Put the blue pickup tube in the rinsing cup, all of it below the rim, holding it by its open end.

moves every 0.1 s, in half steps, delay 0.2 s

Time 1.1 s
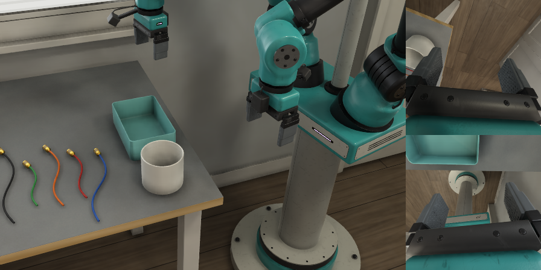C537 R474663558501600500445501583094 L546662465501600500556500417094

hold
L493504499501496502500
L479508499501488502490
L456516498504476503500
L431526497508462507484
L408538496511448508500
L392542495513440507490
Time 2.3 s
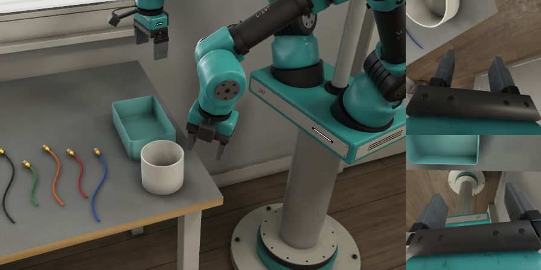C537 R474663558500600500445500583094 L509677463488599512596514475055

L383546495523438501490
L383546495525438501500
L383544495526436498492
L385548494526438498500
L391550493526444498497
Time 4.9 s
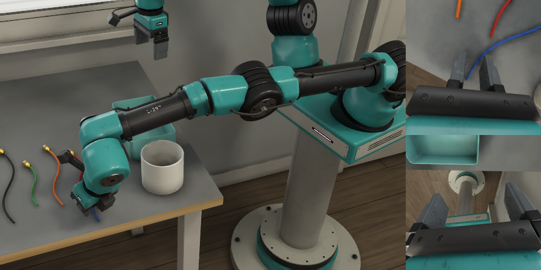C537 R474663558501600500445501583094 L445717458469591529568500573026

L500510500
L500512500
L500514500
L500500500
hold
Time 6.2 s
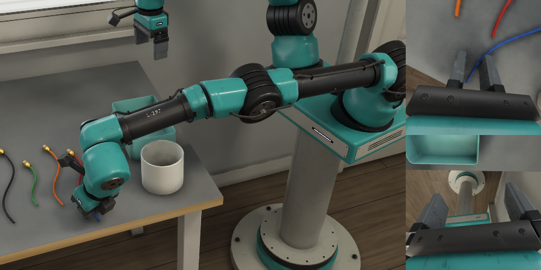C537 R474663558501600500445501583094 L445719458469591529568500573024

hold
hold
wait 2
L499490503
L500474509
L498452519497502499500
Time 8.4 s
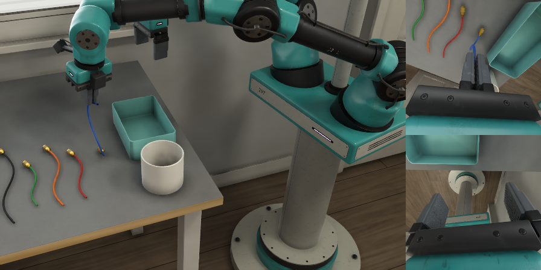C537 R474663558501600500445500583094 L440672508488599509574503567003

L502416504493500513500
L503414501493500513500
L507410496491500509500
L513416491491500505500
L521424485494500501500
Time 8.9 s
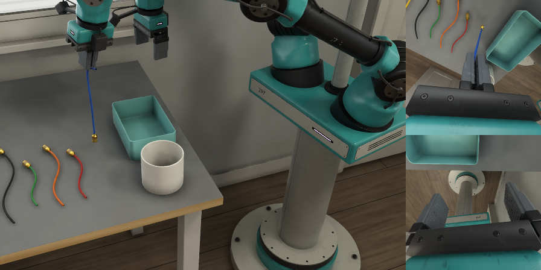C537 R474663558501600500445501583094 L439651513479598502574514566003

L530436480495500496500
L540454473498500492500
L551472467499500489500
L563488456500500487500
L571498454502500483500
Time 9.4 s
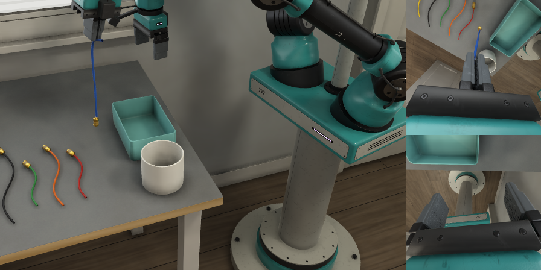C537 R474663558501600500445501583094 L446632509480598497574517565003

L581500447504500482500
L584500445504500482500
L584498445503500485500
L574502451502500490500
L564500458502500495500
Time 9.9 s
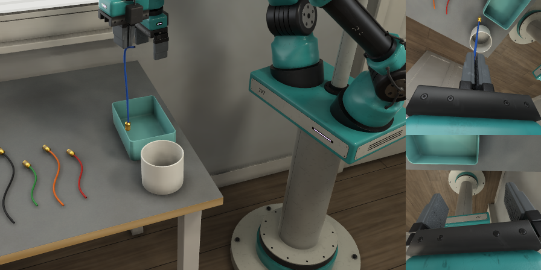C537 R474663558501600500445501583094 L467630495495600499576505565003

L553500464501500497500
L540500473
L534500478
L522500486
L512500492
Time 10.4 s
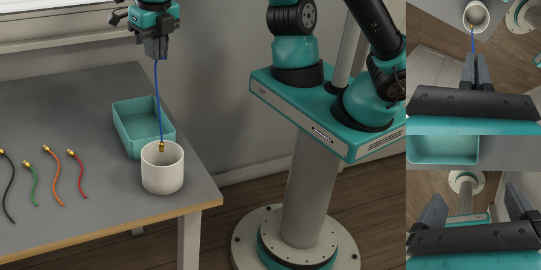C537 R474663558501600500445501583094 L483630485499600500576500565003

hold
hold
hold
hold
hold
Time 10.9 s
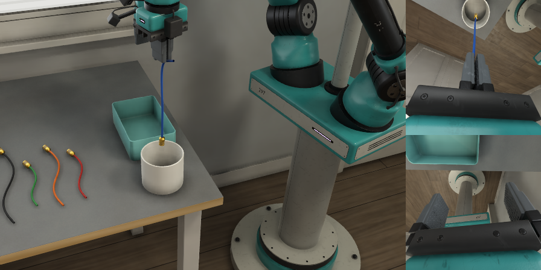C537 R474663558501600500445501583094 L487630483499600500576500565003

hold
L498508501499500498500
L498520501
L496540497
L496558493
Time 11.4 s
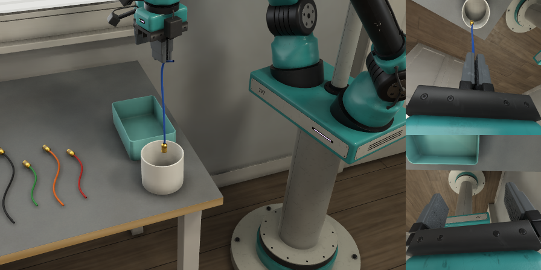C537 R474663558501600500445501583094 L486631483500600500576500565003

L497570490
L500572487
L503570480
L507564474
L513554469
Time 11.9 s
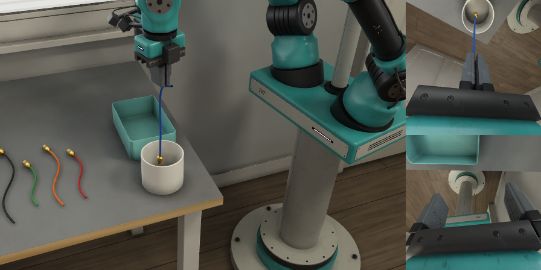C537 R474663558501600500445501583094 L486646481500600500576500565003

L518552466
L521548471
L522546482
L522546500
L521548519
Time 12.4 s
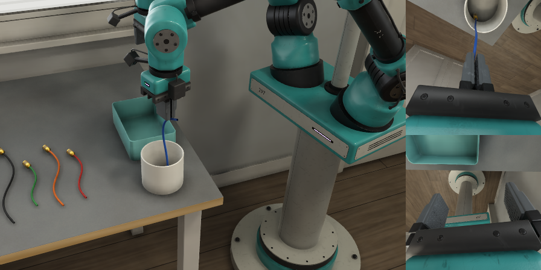C537 R474663558501600500445501583094 L490662473500600500576500565003

L516552530
L511554535
L502556530
L495560525
L485560519500494500500
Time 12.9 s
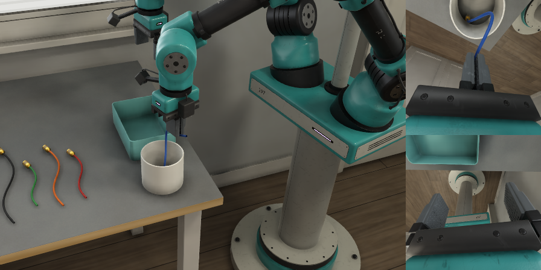C537 R474663558501600500445501583094 L495676478500600500576500565003

L481562515500490500500
L475562508500484500500
L472560503498478501500
L476562501498470501500
L483562502500466500500
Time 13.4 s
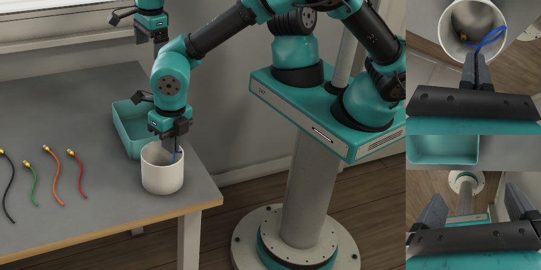C537 R474663558501600500445500583094 L491693483501600500571500570003

L491560500501466502500
L496552500501468502500
L500538500500476500500
L500520500500488500500
L500510500500494500500
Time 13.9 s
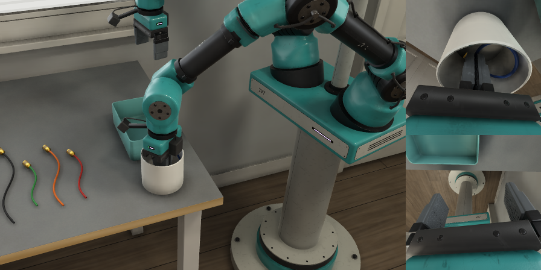C537 R474663558501600500445501583094 L487709483500600500547500588003

hold
hold
hold
L500500500500500500511
hold
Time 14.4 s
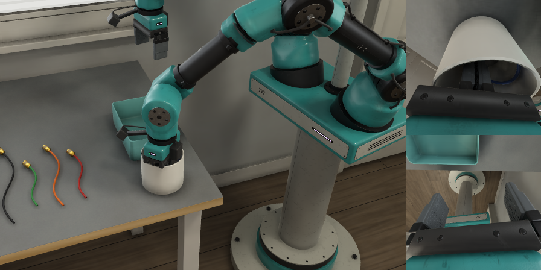C537 R474663558501600500445501583094 L487712483500600500541500591003

hold
hold
L500500500500504500500
L500500500500512500500
L501500502500528500500
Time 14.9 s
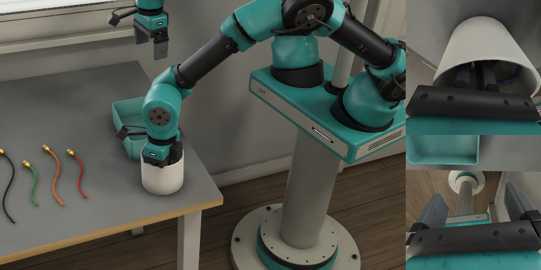C537 R474663558501600500445501583094 L487712483500600500541500591014

L501500502500548500500
L501500502498566501500
L502500504498580501500
L505500504500590500500
L504500503499590498500
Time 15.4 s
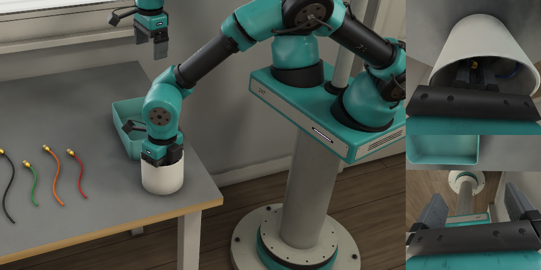C537 R474663558501600500445501583094 L487712483500600500570500571014

L501500502499592498500
L502500504500592500500
L502500504500590500500
L502500504498578501500
L501500502500564500500
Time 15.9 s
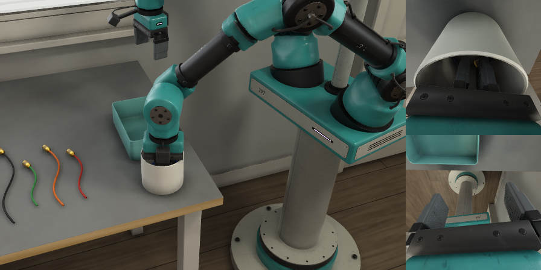C537 R474663558501600500445501583094 L488712484500600500600500493014

L501500502500544500500
L500500500499526498500
hold
L500500500
hold
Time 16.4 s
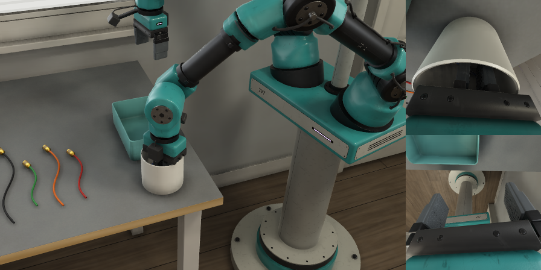C537 R474663558501600500445501583094 L488712485500600499583500444014

hold
L500492500
L500482500
L500466500
L500450500
L500436500
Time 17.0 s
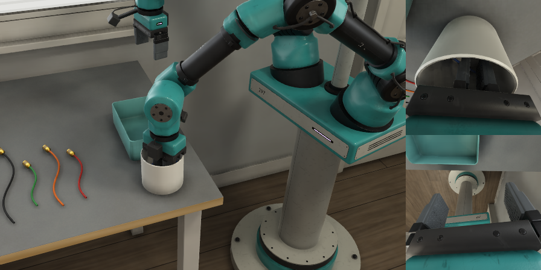C537 R474663558501600500445501583094 L488710485500600499583499444014

L503430501500500500504
L505424506
L508424512500500500513
L514424518
L517426525500500500510
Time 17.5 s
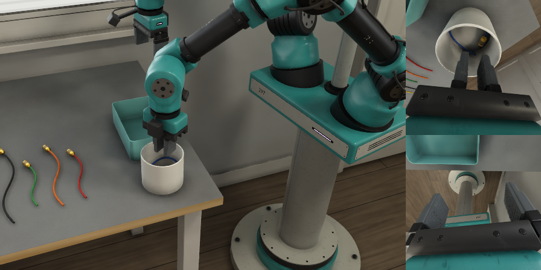C537 R474663558501600500445501583094 L488692485500600499583500444018

L519430528
L519442524500500500504
L514458518
L508474512
L503488505
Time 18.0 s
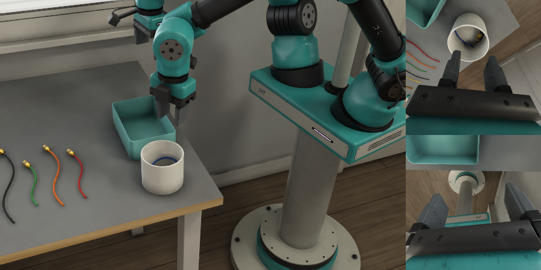C537 R474663558501600500445501583094 L493673492499600499583500444040

hold
hold
hold
hold
hold
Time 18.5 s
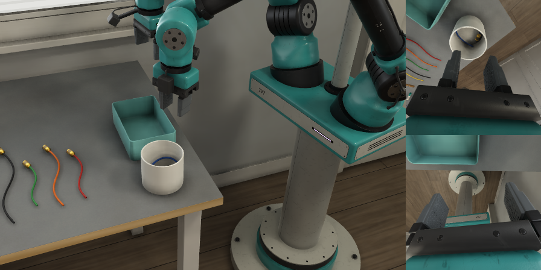C537 R474663558501600500445501583094 L494670493500600499583500444040

hold
hold
hold
hold
hold
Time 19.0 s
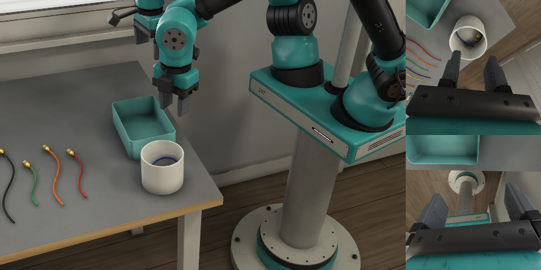C537 R474663558501600500445501583094 L494670493500600499583500444040

done
